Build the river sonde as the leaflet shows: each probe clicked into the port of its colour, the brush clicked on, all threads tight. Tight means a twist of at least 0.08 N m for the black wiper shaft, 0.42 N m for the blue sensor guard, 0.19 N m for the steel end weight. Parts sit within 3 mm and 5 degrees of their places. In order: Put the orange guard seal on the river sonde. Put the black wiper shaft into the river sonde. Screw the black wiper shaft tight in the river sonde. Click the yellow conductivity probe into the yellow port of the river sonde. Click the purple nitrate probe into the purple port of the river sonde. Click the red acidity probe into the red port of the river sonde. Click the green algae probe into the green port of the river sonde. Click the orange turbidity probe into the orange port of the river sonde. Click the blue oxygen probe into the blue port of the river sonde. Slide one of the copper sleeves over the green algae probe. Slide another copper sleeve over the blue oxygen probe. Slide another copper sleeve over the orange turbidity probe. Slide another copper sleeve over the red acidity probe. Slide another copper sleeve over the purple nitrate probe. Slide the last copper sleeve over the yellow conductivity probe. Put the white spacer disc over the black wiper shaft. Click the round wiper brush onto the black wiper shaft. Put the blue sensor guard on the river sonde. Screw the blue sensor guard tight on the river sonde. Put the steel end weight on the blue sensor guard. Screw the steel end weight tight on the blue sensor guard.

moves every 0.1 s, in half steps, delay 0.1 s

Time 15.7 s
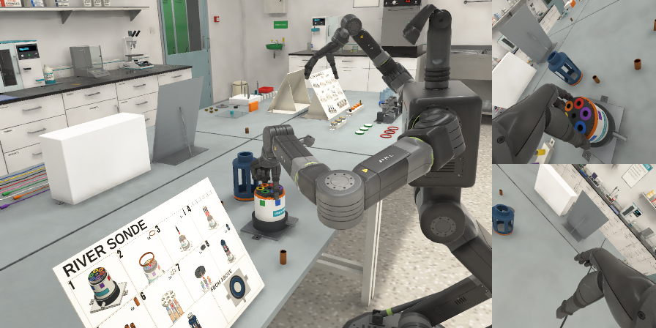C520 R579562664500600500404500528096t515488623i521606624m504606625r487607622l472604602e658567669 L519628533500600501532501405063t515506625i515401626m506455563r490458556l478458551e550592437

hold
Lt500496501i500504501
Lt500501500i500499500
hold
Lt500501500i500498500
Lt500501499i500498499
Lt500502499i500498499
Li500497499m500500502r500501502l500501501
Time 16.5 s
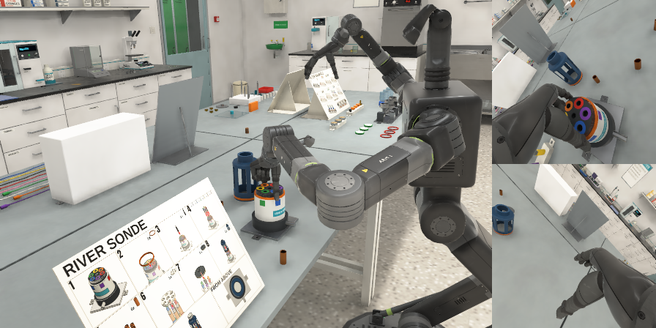C520 R579562664500600500404500528096t515488623i521606624m504606625r487607622l472604602e658567669 L519628533500600501532501405067t515509624i515399625m506455563r490458556l478458551e550592437

Lt500502500i500497499m500501506r500503503
Li500497499m500502507r500501506l501502505
Lt500502500m500501507r500501504l500501503
Lm500500506r500500503l501501506
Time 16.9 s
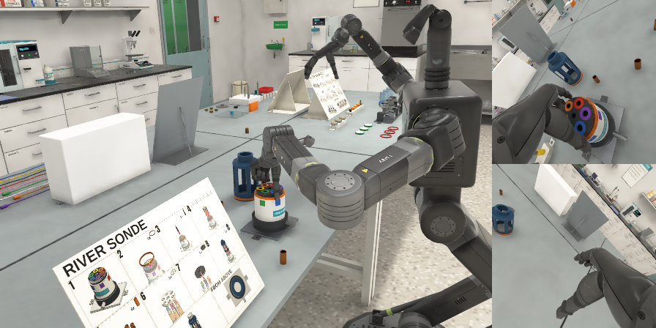C520 R579562664500600500404500528096t515488623i521606624m504606625r487607622l472604602e658567669 L519628533500600501532501405069t515511623i515396624m506457569r490460560l478460554e550592437

Li500499500r500500502
Lr500500502l501501504
Lm500500501r500500502l500500502
Lr500500502l500500501
Lr500500502
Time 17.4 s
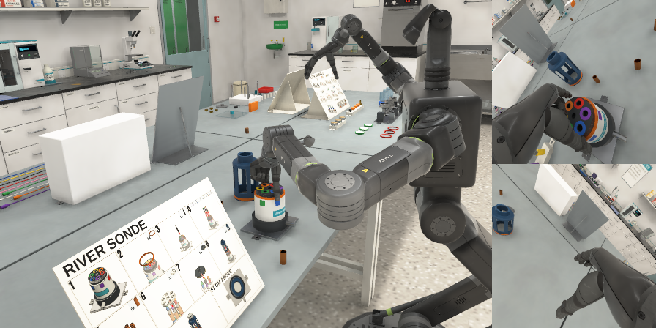C520 R579562664500600500404500528096t515488623i521606624m504606625r487607622l472604602e658567669 L519628533500600501532501405071t515512623i515394624m506457574r490460564l479461559e550592437

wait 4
L501488498
L501470498
L501458498
L501458498
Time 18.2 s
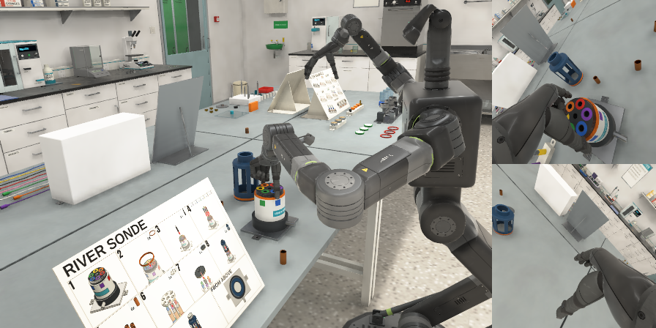C520 R579562664500600500404500528096t515488623i521606624m504606625r487607622l472604602e658567669 L519625533500600501532501405071t515512623i515394624m506457574r490460566l479461559e550591437

L501470498
hold
L501496498
hold
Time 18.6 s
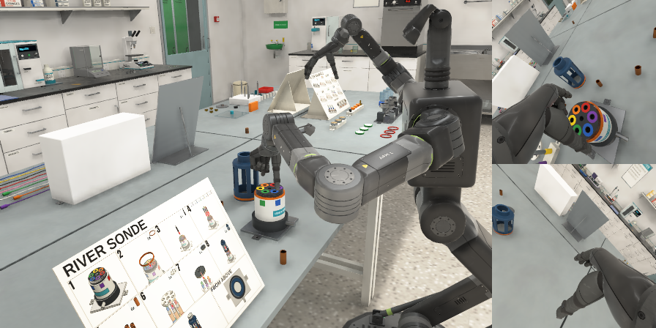C520 R579562664500600500404500528096t515488623i521606624m504606625r487607622l472604602e658567669 L519619533500600501532501405071t515512623i515394624m506457574r490460566l479461559e549588437

hold
L488498488500488500500t500490501i500505501
L474496480500476500500t500485502i500511502
L463494474500468500500t500485501i500511501e505486487
L459494469500464500500t500488500i500513500
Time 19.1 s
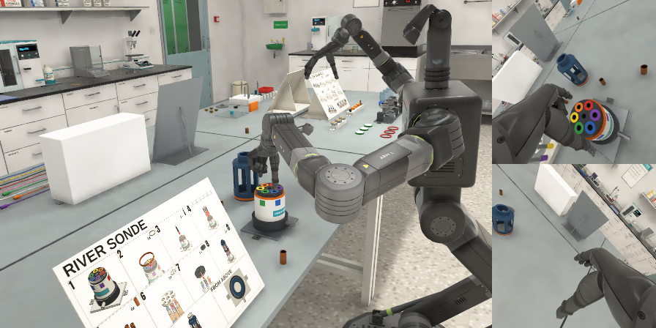C520 R579562664500600500404500528096t515488623i521606624m504606625r487607622l472604602e658567669 L516619532500600501539501408060t515503624i515400625m506457574r490460566l479461559e549588437

L455494468500460500500t500490500i500511500
L457496469500460500500t500488500i500512500
L457494469500460500500t500488500i500512500
L455494468500460500500t500490500i500512500
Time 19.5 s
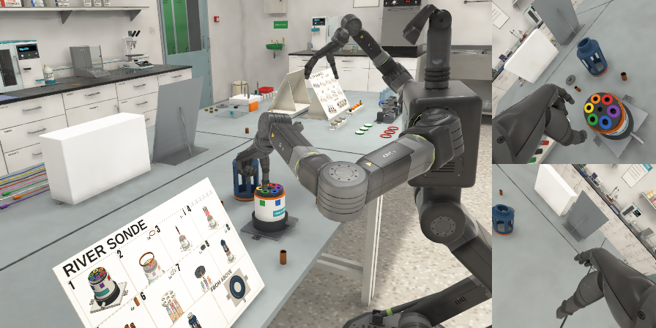C520 R579562664500600500404500528096t515488623i521606624m504606625r487607622l472604602e658567669 L507618526500600501563501422038t515489625i515416625m506457574r490460566l479461559e550586435

L454494470499460502500t500491500i500512500
L454494470499460502500t500499500i500501500
L456494470500460500500t501494499i501508499m500500499r500500499
L457494469500460500500t500499500i500503500m500500501r500500501
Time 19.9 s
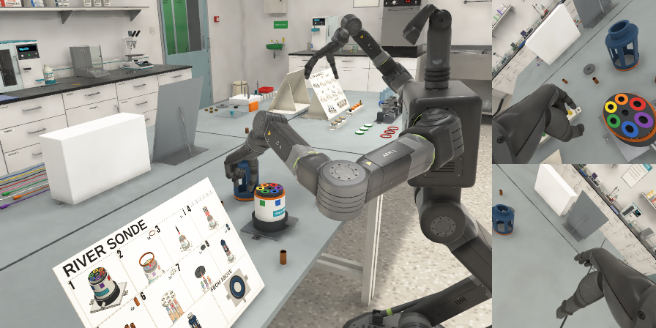C520 R579562664500600500404500528096t515488623i521606624m504606625r487607622l472604602e658567669 L498617520500600501582501443020t515478625i515429626m506457574r490460566l479461559e550585435

L457494469500460500500t500498500i500502500m500500501
L457494469500460500500t501488497i501510497m500500499r500500499l500500499
L457494469500460500500t500498500i500502500m500499500r500499500l500501500
L455494468499460502500t500494499i500506499m500500499r500500499l501500500
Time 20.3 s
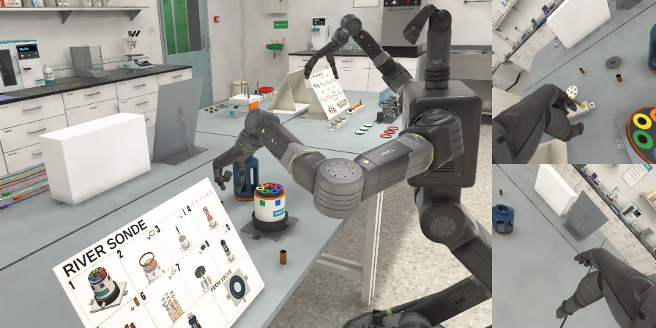C520 R579562664500600500404500528096t515488623i521606624m504606625r487607622l472604602e658567669 L489616514500600501595500469014t515474624i516433625m506457574r490460566l479461559e549585437

L456494470499460502500t501488497i501512497m500500497r500500498l500500498
L456494470498460499500t499503501i499497501m500500501r500500501l500500501e486488522
L457494469498460499500r500500501l500500501
R501498498 L457494469499460502500t499510502m500500502
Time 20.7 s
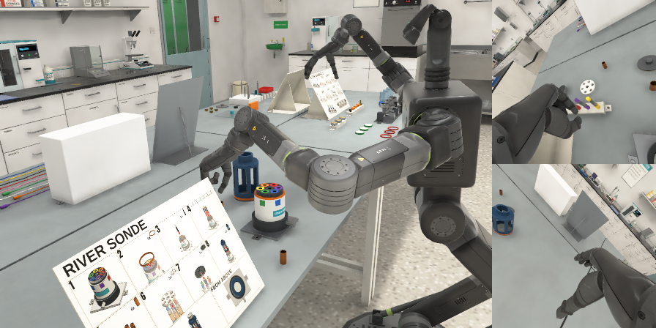C520 R579562664500600500404500528096t515488623i521606624m504606625r487607622l472604602e658567669 L479615507500600500600500498000t516464622i516443623m506457572r490460564l479461558e546584441

L457496469499460502500
L456494470500460500500
L456494470500460500500
L457494469499460502500
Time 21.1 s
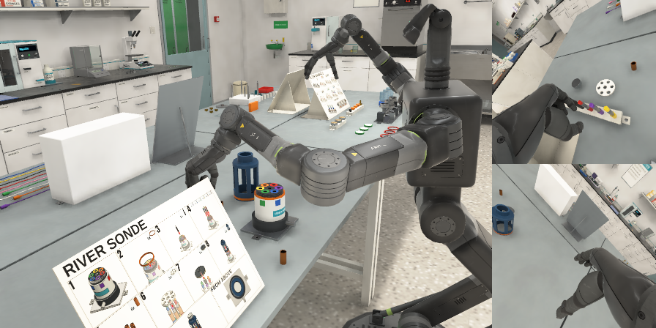C520 R579562664500600500404500528096t515488623i521606624m504606625r487607622l472604602e658567669 L468614501500600500595500530014t515474624i515433626m506457574r490460566l479461560e542582449

L457494469499460502500
L457494469500460500500
L457494469500460500500
L459494469499462502500
